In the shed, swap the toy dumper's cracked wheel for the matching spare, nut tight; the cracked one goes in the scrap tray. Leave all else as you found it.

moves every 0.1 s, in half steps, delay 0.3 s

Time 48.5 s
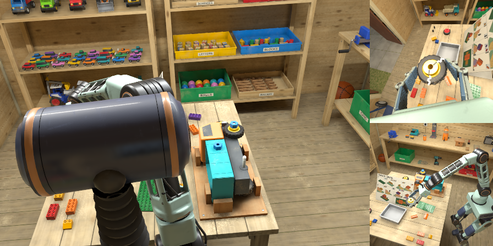C535 R395675501466573559587500550085e475593399

R498522536
R496538562
R497548579
R497560589502502500500
R498568593502502500500
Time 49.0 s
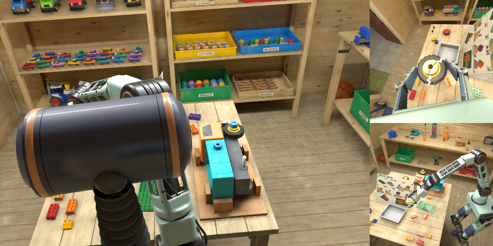C535 R394679509466573559587500550085e473597407

R498574593
R501576589
R502580584502502500500
R501586579
R502592573
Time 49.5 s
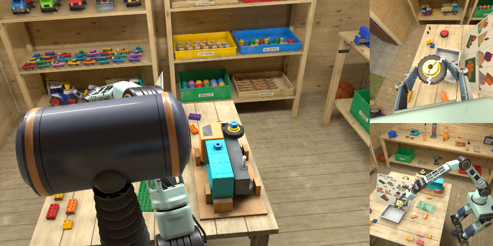C535 R393698534467574559587500549085e468615429

R503596567
R502592557
R502584549
R502562537
R500540524
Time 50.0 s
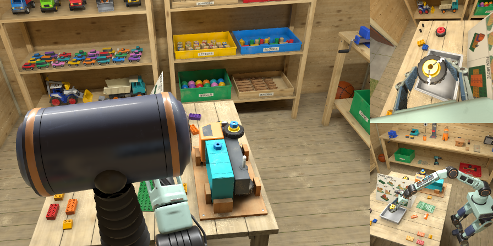C535 R394723553467574559587500548085e464640444

R500516510
R500506502
hold
hold
R500518502
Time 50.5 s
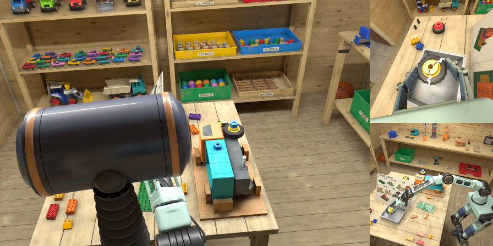C535 R394733559467573560588500548085e463651448

R500540502500498500500
R500560502500496500500
R500564502500496502500
R500554502
R502540502500500500515
R502520500
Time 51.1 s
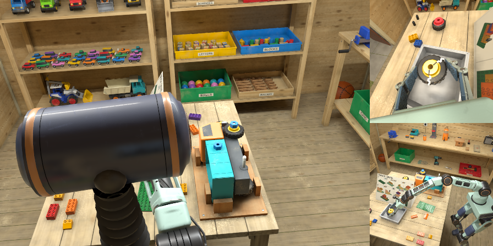C535 R394743559466573559587500550085e463660450

R500506498
hold
hold
hold
R503478496e514482500
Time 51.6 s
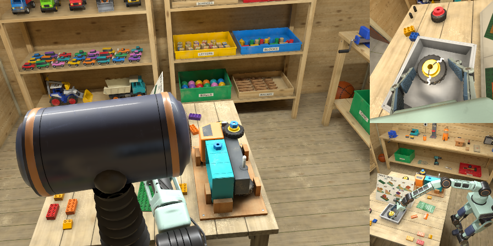C535 R395750560466573559586500550100e462664451

R506450491e525456498
R515418482
R521398471500500500500
R536392457500506500500
R554400444500514500500
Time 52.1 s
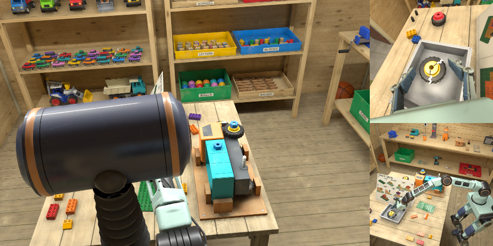C535 R396740557466573559586500550100e466654450

R569404439500520500500
R577406440500522500500
R581406451500522500500
R585406464500524500500
R587406476500524500500
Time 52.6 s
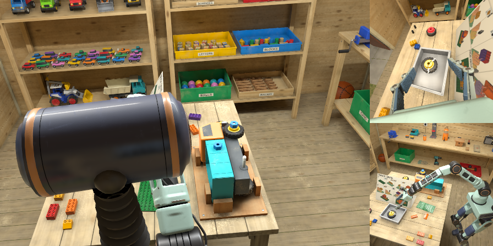C535 R411712543473572564592500539100e471619433

R592404485500524498500
R596410498498522498500
R600418511498522500500
R601438527500520500500
R595456538502518500500
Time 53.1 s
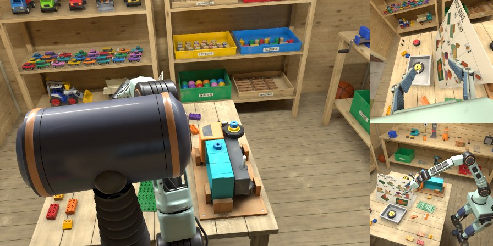C535 R435686537487571569598500518100e479602416

R575474537500512500500
R548486526500508500500
R526492515
hold
hold
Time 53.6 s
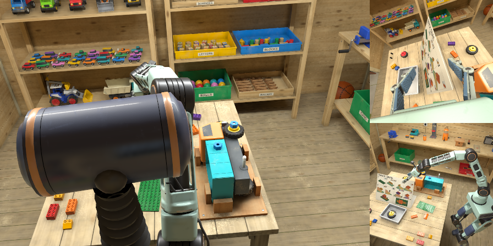C535 R457675545497571570600500504100e487601416

hold
B498498503
B493494512
B486488526
B478481539
B472475550
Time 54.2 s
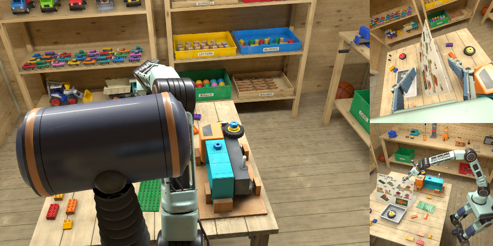C535 R458675546497571570600500505100e488601416

B467471559
B464467567
B461463573
B460463573
B460463574
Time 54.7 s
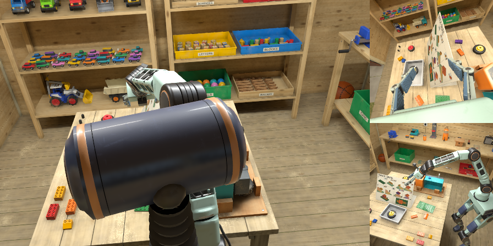C535 R443675531484571569598500522100e496601408

B461464572
B464466567
B468471559
B474476549
B480482538
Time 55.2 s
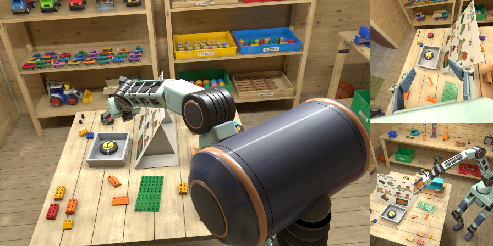C535 R426675504466571562588500548100e511601400

B486488526
B493494512
B495497505
B490494509
B480488518
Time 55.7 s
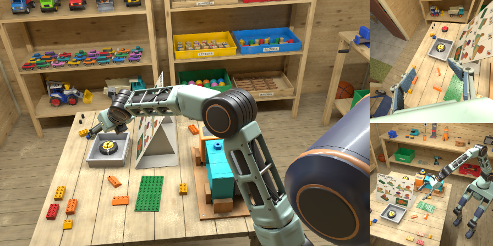C535 R420675488457571556579500561100e518601398

B470481527
B461476533
B455472539
B450468545
B447466548
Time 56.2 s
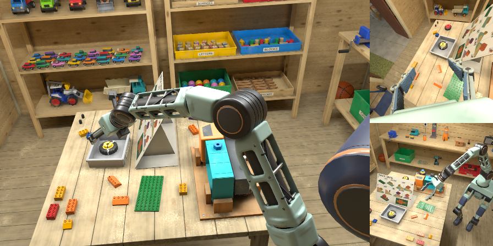C535 R423675480454571553575500566100e529601397

B446465548
B446465548
B447465548
B451468544
B456472540
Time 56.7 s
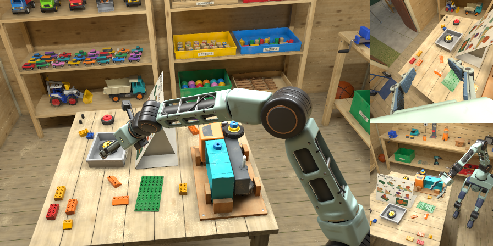C535 R436675461445571544563500578100e556601397

B463477533
B470482527
B480488518
B490494509
B496497503
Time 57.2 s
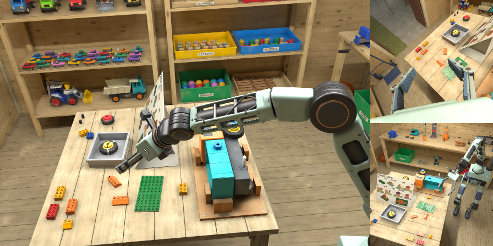C535 R450675446439571535550500587100e576601401

B494495500
B487490500
B479484501
B473478502
B467474502
